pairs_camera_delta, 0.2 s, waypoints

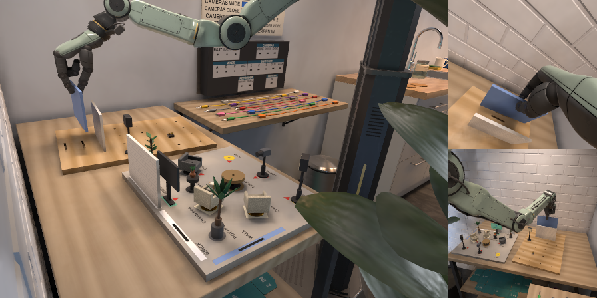R -429 -178 863, -11 92 36, -89 7 -45, 0, tips 19 47 148, 22 67 150, 8 53 80, -13 49 72. Base. Camera 397, 5 -92 -40

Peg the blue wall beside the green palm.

position x=+23 y=-31 z=-34 rotation rx=+0.5 ry=-4.0 rz=-2.2 grip=+1 thumb thumb_x=+1 thumb_y=+11 thumb_z=-4 index index_x=+2 index_y=-11 index_z=-4 middle middle_x=+0 middle_y=+0 middle_z=-3 ring ring_x=+0 ring_y=+1 ring_z=-3 | base forward=-1 left=+0 turn_left=+0.0
